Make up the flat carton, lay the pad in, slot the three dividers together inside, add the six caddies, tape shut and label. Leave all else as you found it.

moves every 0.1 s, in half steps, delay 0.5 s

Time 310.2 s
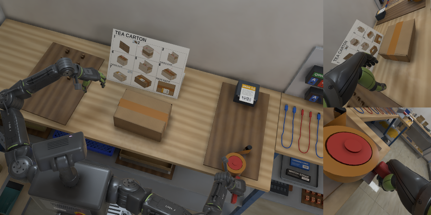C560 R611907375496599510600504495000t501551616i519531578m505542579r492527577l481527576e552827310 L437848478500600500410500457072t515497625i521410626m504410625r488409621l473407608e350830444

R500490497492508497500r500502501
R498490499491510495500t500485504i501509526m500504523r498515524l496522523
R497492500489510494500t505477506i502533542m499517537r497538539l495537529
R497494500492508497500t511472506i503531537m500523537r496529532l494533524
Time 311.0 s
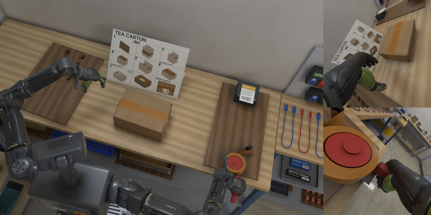C560 R611906374499600503599501489000t504542620i519534594m504543593r492534591l479538592e553828312 L437848478500600500410500457072t515497625i521410626m504410625r488409621l473407608e350830444

R496442492500512500500m499505503l500506501 L497498500
R495446493500512500500m500503501r500503501l500504501
R495458496500510500500i500502500m500502501
R497476498
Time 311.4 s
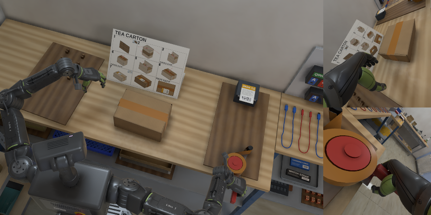C560 R612904374500600500599500484029t512522624i521565623m505566621r488566619l473567608e554828313 L437848478500600500410500457072t515497625i521410626m504410625r488409621l473407608e350830444

Rr500501500
hold
hold
hold
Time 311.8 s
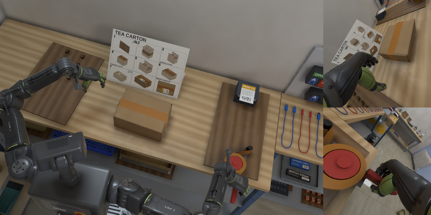C560 R611893372500600500597500476035t515522624i521571625m504572625r488572621l473575609e552827311 L437848478500600500410500457072t515497625i521410626m504410625r488409621l473407608e350830444

hold
R498498499
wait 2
R499500502500502500500t500506500i500496500m500494500r500494500l500495500
R499500502500504500500t500512500i500490500m500488500r500488500l500489500
R496500502500506500500i500490500m500488500l500488500
R496500502500506500500t500504500i500491500m500495500r500495500l500495500
Rt500497500i500499501m500500499l500496500
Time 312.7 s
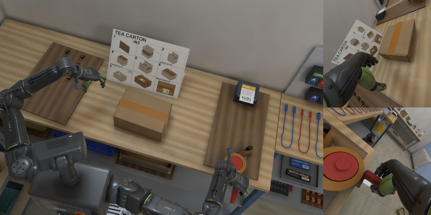C560 R611891372500600500597500475036t515521624i521572625m504572625r488573621l473575609e552826311 L437848478500600500410500457072t515497625i521410626m504410625r488409621l473407608e351830445

R500500503t501506498i500500499m500498499r500499500l500497500
R503498515500498500500t502514496i500497498m500497499
R508496532500496500500t502519494i500494497m500495498r500498499
R513496551500494500500t502517495r500497499l501498499
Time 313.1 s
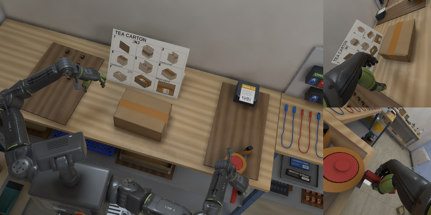C560 R611892372500600500596500471019t515529625i521564625m504563626r487563622l472564609e553827312 L437848478500600500410500457072t515497625i521410626m504410625r488409621l473407608e351830445

R517496562500492500500i500493498m501494498
R518496568501492498500
R518494568500492497500
R518494568500492500500l500501500
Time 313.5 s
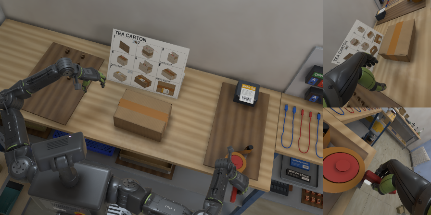C560 R611892375500600500596500472018t515530624i521563625m504563625r487563622l472561610e553828313 L437848478500600500410500457072t515497625i521410626m504410625r488409621l473407608e351830445

R519494566500492500500
R519496566501492498500
R518496565501492498500
R518494565501492498500
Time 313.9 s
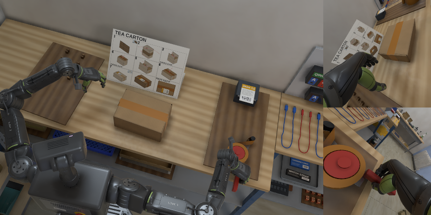C560 R616892388500600500597500477017t516531624i521564625m504562625r487561621l473560609e558834322 L437848478500600500410500457072t515497625i521410626m504410625r488409621l473407608e351830445

R518492565501492498500
R514494554501494498500t499515495
R509494540501496498500
R504494521
